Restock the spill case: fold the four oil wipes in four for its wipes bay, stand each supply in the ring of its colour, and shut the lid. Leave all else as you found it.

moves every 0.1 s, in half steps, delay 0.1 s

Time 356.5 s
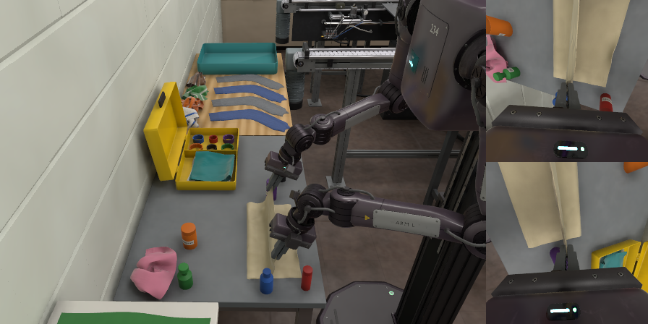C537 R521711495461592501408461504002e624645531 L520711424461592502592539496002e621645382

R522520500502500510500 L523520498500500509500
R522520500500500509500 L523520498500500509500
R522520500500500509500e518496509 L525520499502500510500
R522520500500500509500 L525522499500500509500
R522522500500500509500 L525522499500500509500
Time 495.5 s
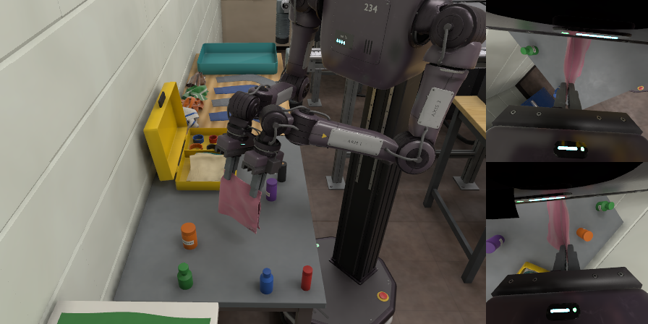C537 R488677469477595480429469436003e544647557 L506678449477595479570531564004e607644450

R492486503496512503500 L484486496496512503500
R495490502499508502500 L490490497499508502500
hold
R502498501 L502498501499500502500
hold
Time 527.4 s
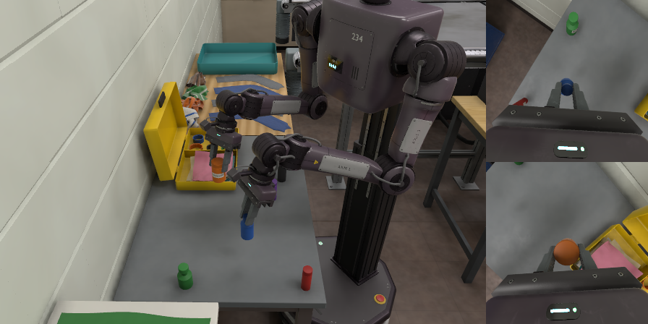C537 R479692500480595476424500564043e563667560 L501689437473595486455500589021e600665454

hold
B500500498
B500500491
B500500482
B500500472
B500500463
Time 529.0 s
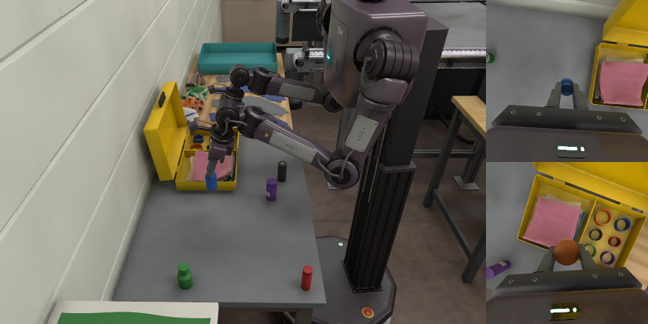C537 R482692557471595488461500592043e586667574 L473689491470595500500500600021e567665462

B499501423
B499501427
B499500431
B500500436
B500501442
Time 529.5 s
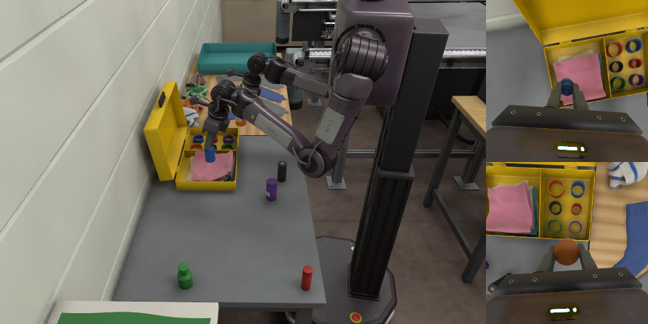C537 R500692593469595497492500600043e601667575 L470689533471595510532500595021e552665474

B500501449
B499500457
B499500466
B500500475
B500500484
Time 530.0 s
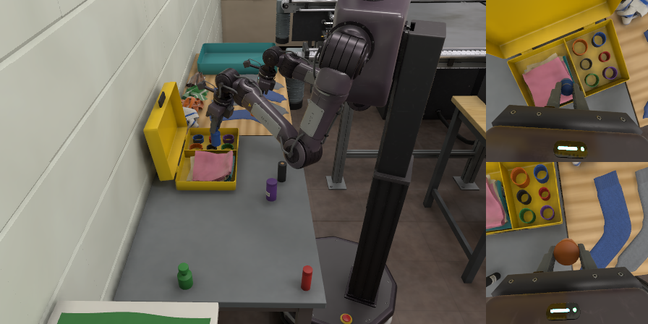C537 R514692610469595503511500599043e611667574 L474689557474595515549500587021e544665484

B500500493
hold
hold
hold
hold
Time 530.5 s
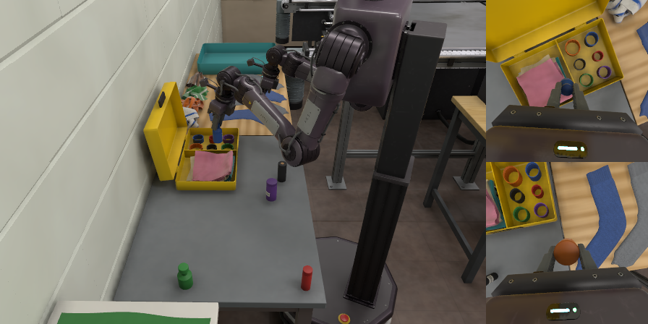C537 R517692613469595504514500599043e613667574 L475689561474595516552500586021e543665486

hold
hold
Le509502505
hold
Le513502509
hold
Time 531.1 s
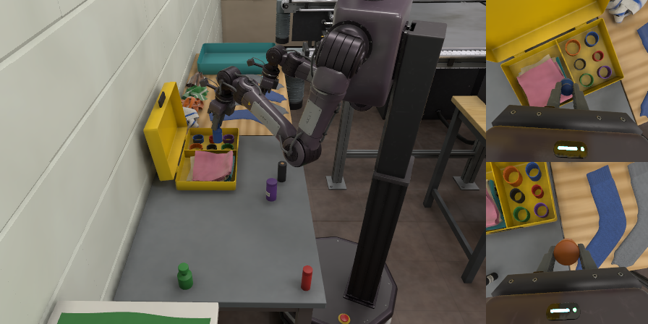C537 R517692613469595504514500599043e613667574 L475689561474595515551500586021e544665486

Le510500512
hold
L496498507
L490498520
L482498531
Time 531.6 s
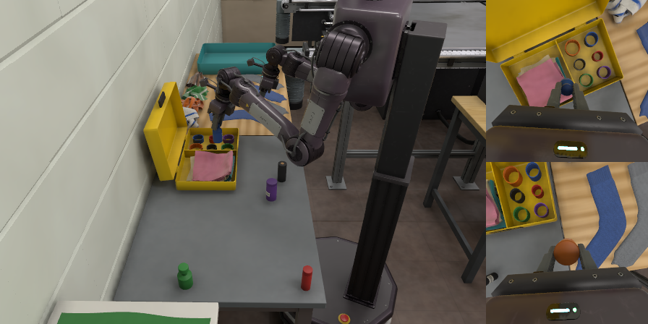C537 R517692613469595504514500599043e613667574 L475689561474595516552500586021e546665488

L477500540
L477500545
L476500542
L477502540
L477502540
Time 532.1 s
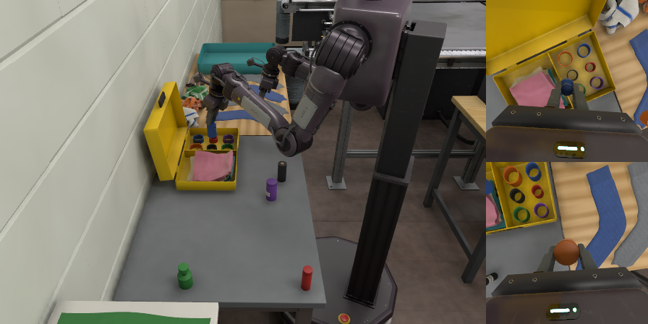C537 R517692613469595504514500599043e613667574 L468690572474595515551500586021e538661496

L478502538502498501500
L478502538
L479504536
L478506534
L478506534501500503500e469474525
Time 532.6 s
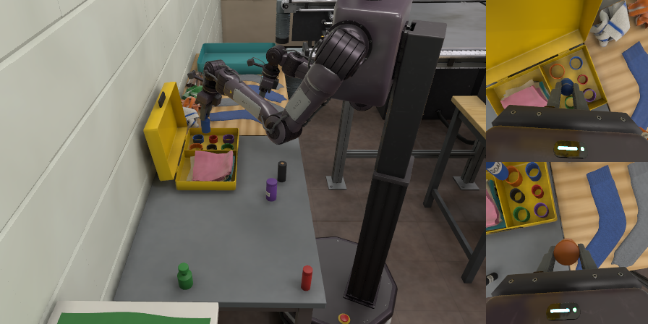C537 R517692613469595504514500599043e613667574 L462692584474595515551500586021e531656505

L479506532
L479510532
L480514535
L480522535
L481530528
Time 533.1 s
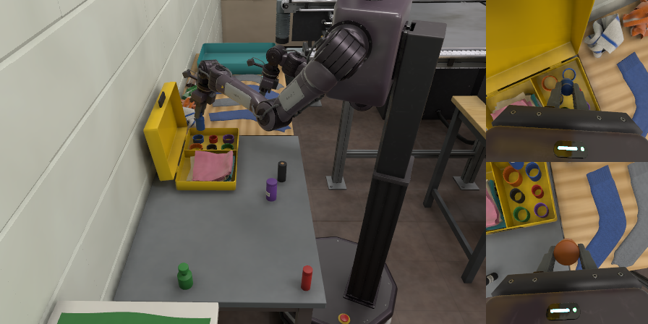C537 R517692613469595504514500599043e613667574 L455695594473595515551500586021e524649513

L489530517
L495528504
L501524498
L502518496
L504510497
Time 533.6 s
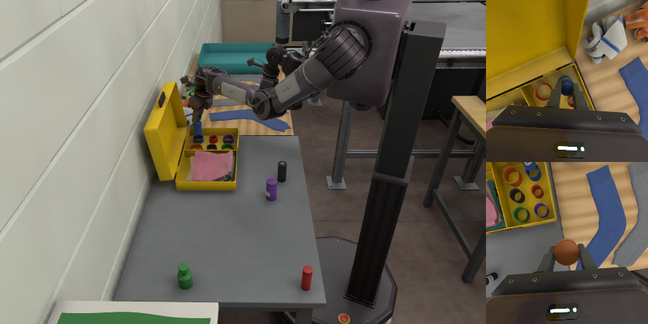C537 R517692613469595504514500599043e613667574 L452704598473595515551500586021e522644517

L502502496
hold
hold
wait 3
L503496495
hold
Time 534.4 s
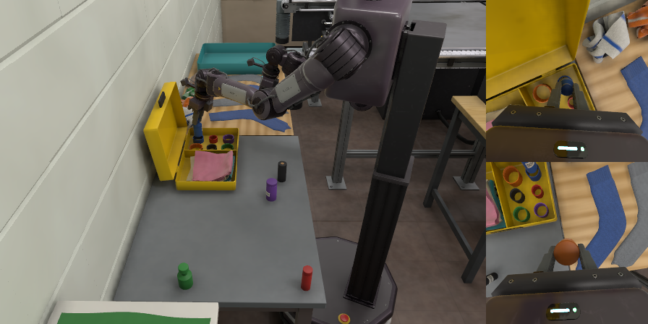C537 R517692613469595504514500599043e613667574 L452705598473595516551500586021e522643518

L502498496
hold
hold
hold
L500500496
L498502495
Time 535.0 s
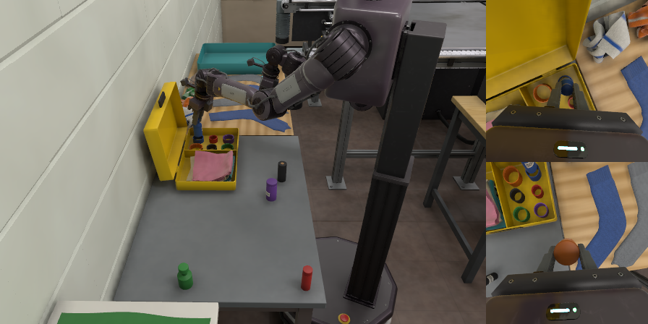C537 R517692613469595504514500599043e613667574 L452705598473595516551500586021e522644517

L496504495
L497504496
L502506496
L502508496
L502510496
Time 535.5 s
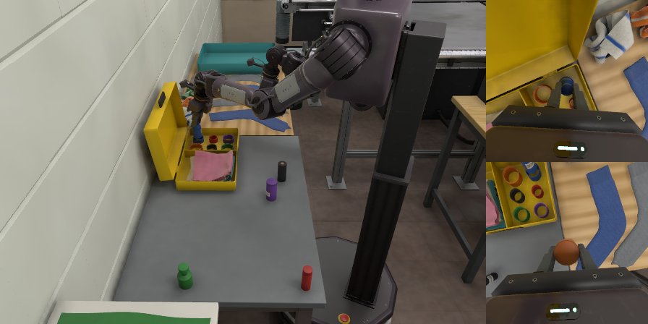C537 R517692613469595504514500599043e613667574 L451707598473595516551500586021e521643518

L503508499
L503508499
L500508496
L500508496
L500508496
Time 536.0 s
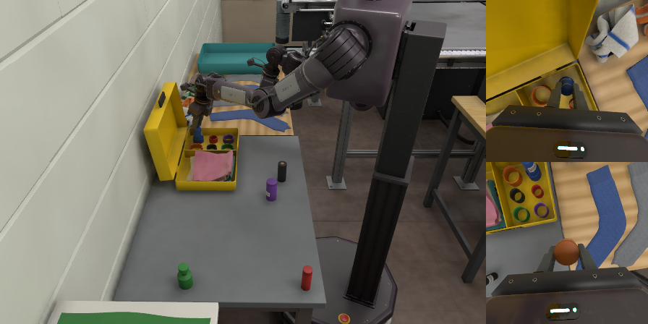C537 R517692613469595504514500599043e613667574 L452710598473595516551500586021e521642518

L501508498
L501508498
L501506498
L501504498
L502504496
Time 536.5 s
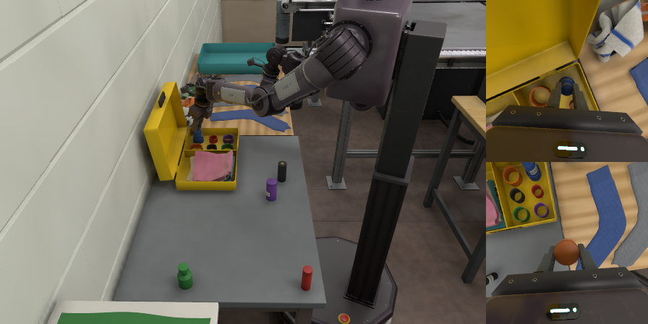C537 R517692613469595504514500599043e613667574 L451713598473595515551500586021e521642519

L502498496
hold
hold
L501498498500500500500
hold
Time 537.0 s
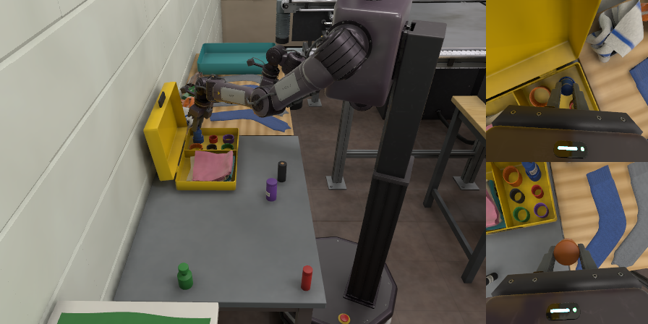C537 R517692613469595504514500599043e613667574 L451713598473595515551500586021e521642519

hold
L501498498502500501510
L501498498502500501503
L501498498500500500515
hold
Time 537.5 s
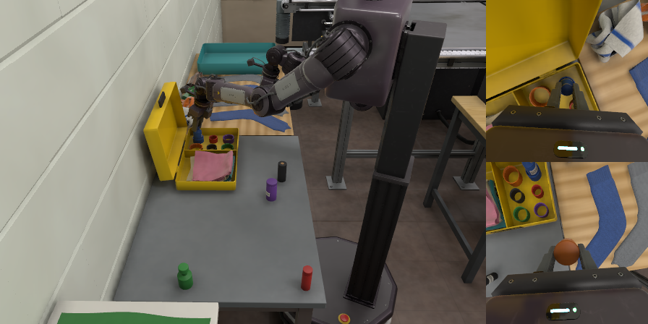C537 R517692613469595504514500599043e613667574 L451713598474595516551500586021e521642519

hold
hold
hold
hold
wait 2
L505484496
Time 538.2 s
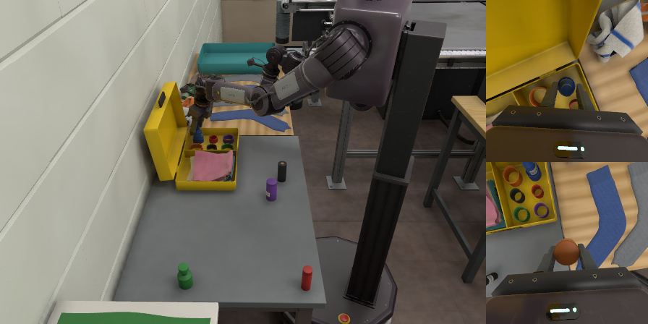C537 R517692613469595504514500599043e613667574 L451713598474595515551500586036e521641520

L507468495
L510456489
R499498497 L512448486
R496498495 L516446481
R491498495 L520448479502500501503
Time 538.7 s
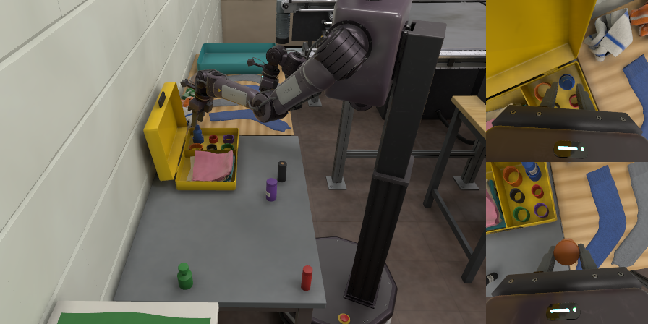C537 R517692613469595504514500599043e613667574 L453704596474595516551500586036e523645516

R491498495 L519460472
R489498495 L519470467500498500504
R486498493 L519476463
R481498493500498500500 L518480455500496500500
R480498490 L517484450
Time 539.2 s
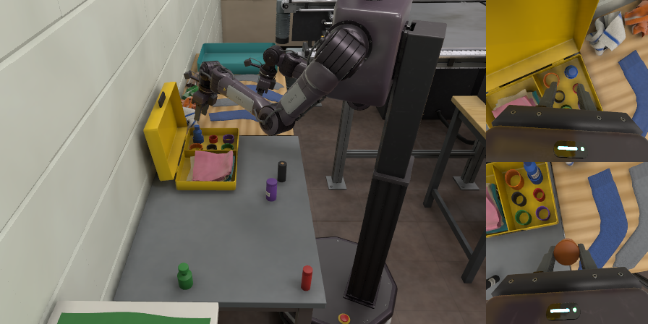C537 R513692612469595504514500599043e610667576 L458694589473595516550499587040e528653508

R479498489 L517486446500496500500
R475498487 L518486442
R473498486500498500500 L518488439498496499503
R473500486 L516490438
R472500485 L516492438500496500505
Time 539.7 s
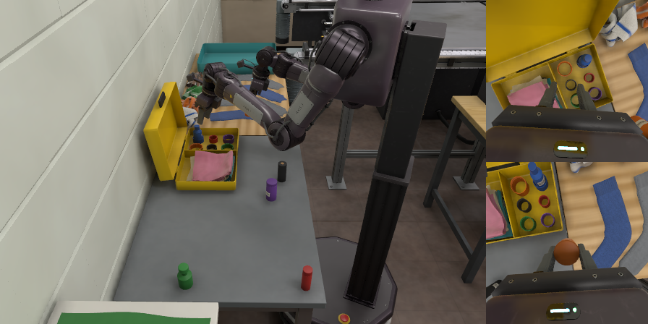C537 R507692609470595504512500599043e605667579 L463690574473595515547499588040e534660498

R470498485502498501500 L517492441
R468498484 L516494443500498500500
R468498484499498502500 L517496446498496499500
R465498480 L516496447
R462500478500498500500 L515496449499496502500
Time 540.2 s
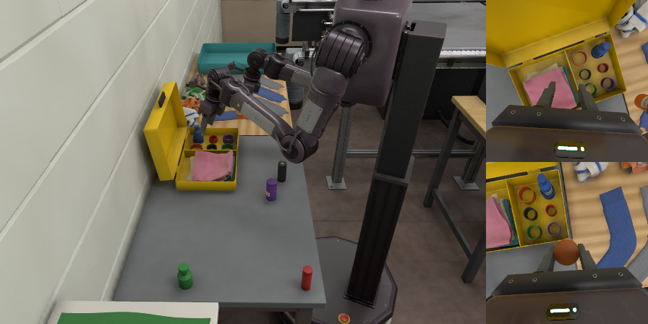C537 R498693605469595503511500599043e599666581 L466688558472595514544499590045e543664489

R458500476500498500500 L516496447499494502503
R456498473500496500500 L515496445
R453498469 L515498445500496500500
R450500470499498502500 L516498447500496500500
R454500472499496502500 L516496452498496499500
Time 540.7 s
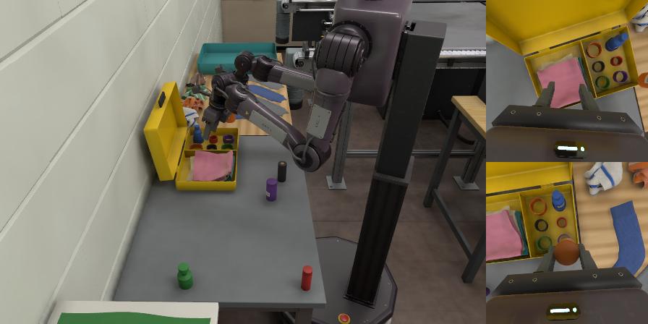C537 R485693598470595503509500600043e588664583 L470688543471595513541500591048e552666482

R472498481 L510498471
hold
L502498501500500500500
hold
R490498493 L505498489500498500500
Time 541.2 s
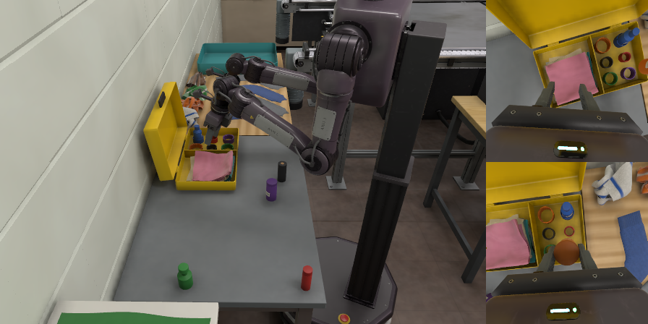C537 R478693594469595502507500600043e583662582 L472687536471595512539500592048e556667480

R468500479e468486510 L511498470
R453500469502498501500e456480511 L512498459500496500500
R451502468500496500500e453476505 L513498462500496500500
R453502469e452472502 L512498468500496500503
R456502473499498502500e455472504 L511498474500496500500
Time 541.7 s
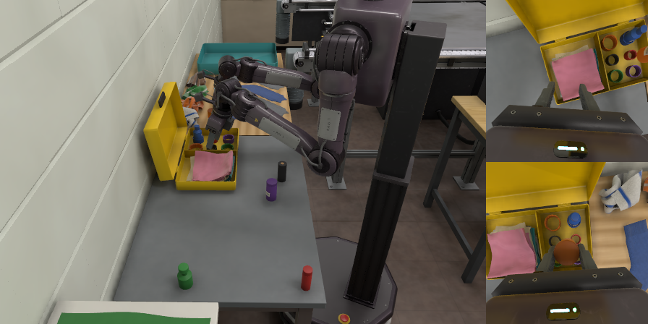C537 R469694589470595502505500600043e575658584 L474687529471595512537500593048e562667478

R457506474499498502500 L509498478
R459514475 L509498482
R461524475e457468505 L509500487500498500503
R466534478e461466507 L506500492500498500503
R475540487e468472501 L505498496500500500503
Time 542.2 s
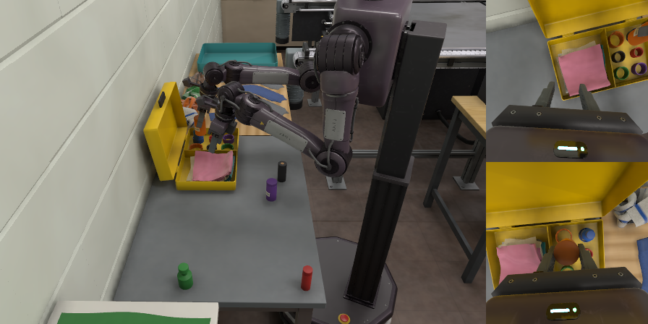C537 R456698581469595501504500600043e563650585 L476687523471595511535499594048e566667477

R485538494
R494532499 L504498500
R499522502
R502514501
hold
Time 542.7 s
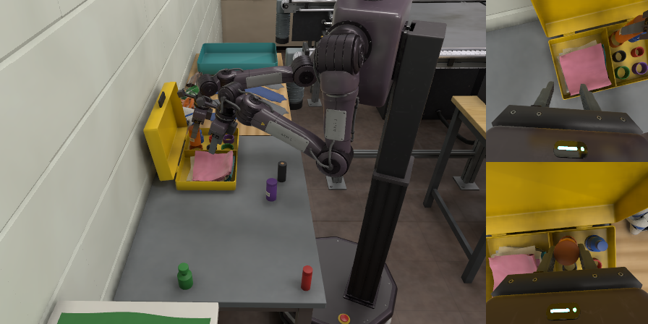C537 R451708579469595501504500600043e558646585 L476687523471595511535499594051e567667477

R504498502
hold
hold
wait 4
R505496503 L505500503
hold
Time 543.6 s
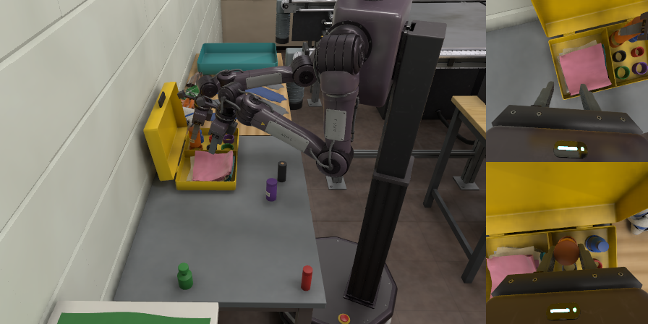C537 R451709579469595501504500600043e558646585 L476687523471595511535499594051e567667477

L504498502
hold
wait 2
R501500498
R499502497
R501504498
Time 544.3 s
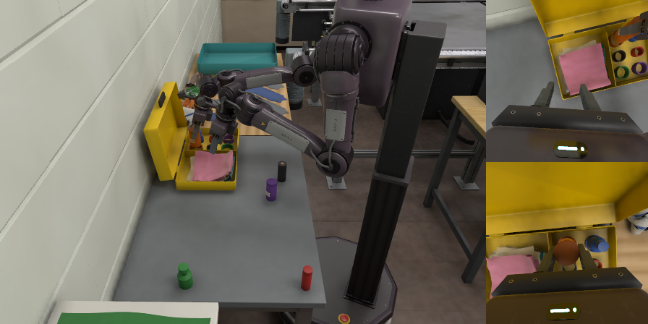C537 R451709579469595501504500600043e558646585 L476687523471595511535499594051e567667477

R502506501502498501500e491490509
R502508501e491490509
R504508502e492492503
R504508500
R504506500
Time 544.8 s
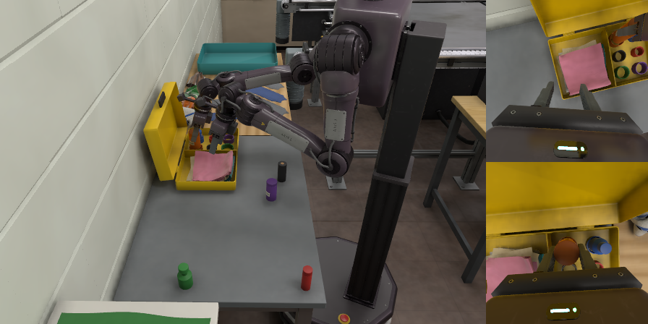C537 R451712579469595502504499600043e557644586 L476687523471595511535499594051e567667477

R504508500
R503510499
R502510501
R502506501
R502506501
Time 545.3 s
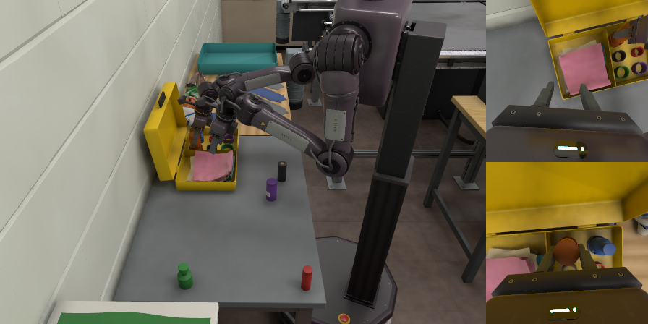C537 R451715579469595502504499600043e556644585 L476687523471595511535499594051e567667477

R502506501
R502508501
R503506499
R503504499
R502498501
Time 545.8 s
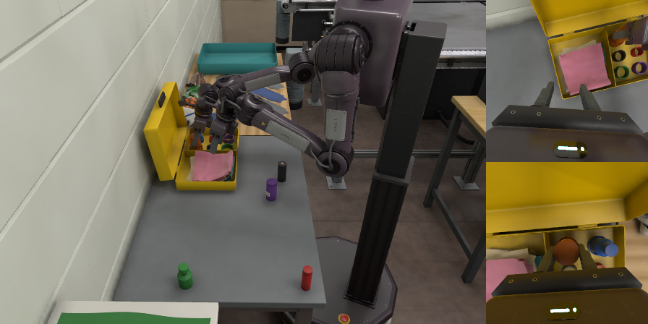C537 R451717579469595502504499600043e556643585 L476687523471595511535499594051e567667477

hold
hold
hold
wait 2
R503498499499500502510
R503498499499500502503
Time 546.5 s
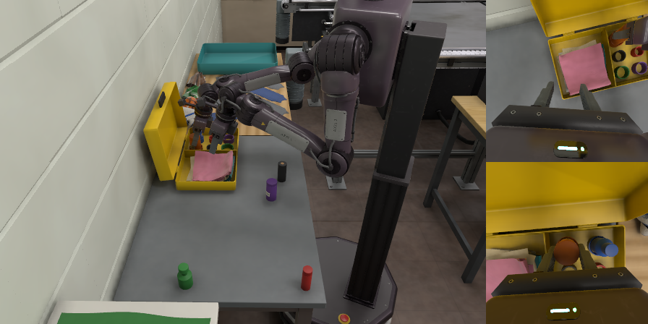C537 R451717579469595502504499600043e556643585 L476687523471595511535499594051e567667477

R503498499500500500512
hold
hold
hold
hold
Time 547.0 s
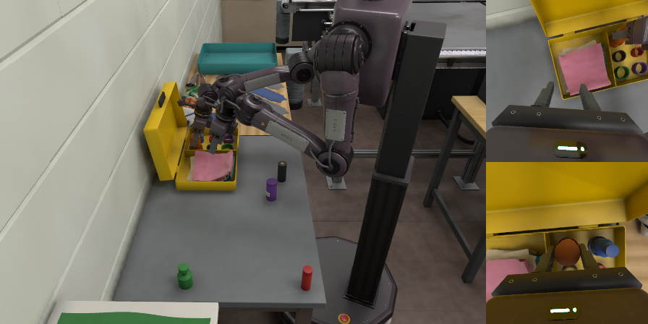C537 R451717579469595502504500600048e555643585 L476687523471595511535499594051e567667477

hold
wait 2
R506484501
R508468502
R513452502
R517440502
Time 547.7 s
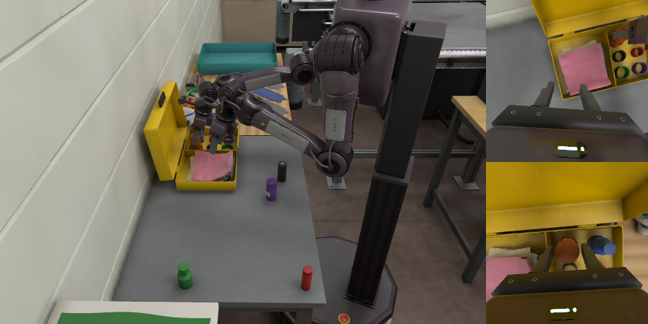C537 R451715579469595502503500600055e557645586 L476687523471595511535499594051e567667477

R524440501499502502500
R529446506
R533458510500504500500 L504500505500502500500
R537468516498506499500 L503502511500504500500
R540478527498508499500 L505508521499506502500
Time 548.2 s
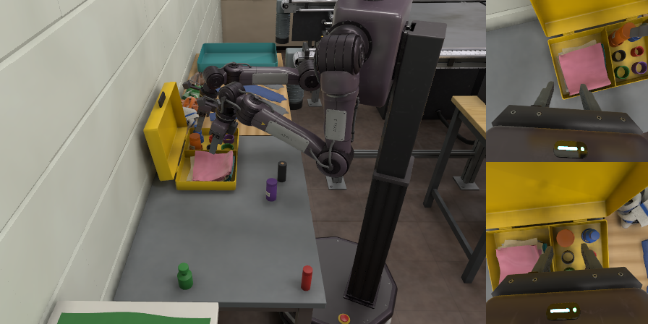C537 R458699580468595502505500600055e565651586 L476687523471595511535499594051e567667477

R545480539500510500497 L508510529499508502500
R550484543500510500500 L509512531500506500500
R551486549501510498500 L509514536500506500500
R550490548501510498500 L508512538500506500500
R549494545500510500500 L509510536500506500500
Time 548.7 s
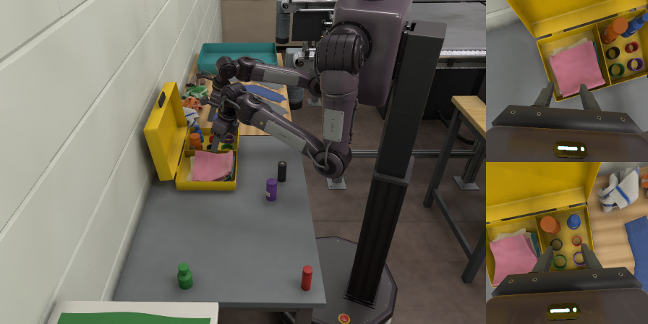C537 R470694590469595504514500599052e575658587 L478691531472595513541500591051e564667475

R549498541500510500500 L508510533500508500500
R550498539500510500500 L508508533500508500500
R550498539500512500500 L509506531500506500500
R548500538500512500500 L509506531500506500500
R548500538501512498500 L508504533500508500500
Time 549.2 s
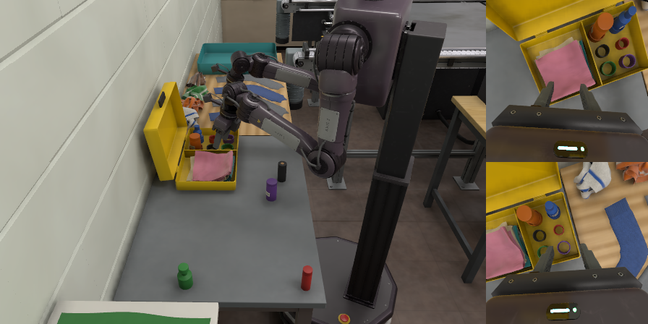C537 R483693602469595507524501597052e586663587 L479694540473595514546500589051e560667476

R550502539501512498500 L508504533500508500500
R551502537500512500500 L508504533502508501500
R549502536500512500500 L508504533502506501500
R544502532500510500500 L509504531500506500500
R539502529500508500500 L507502526500506500500
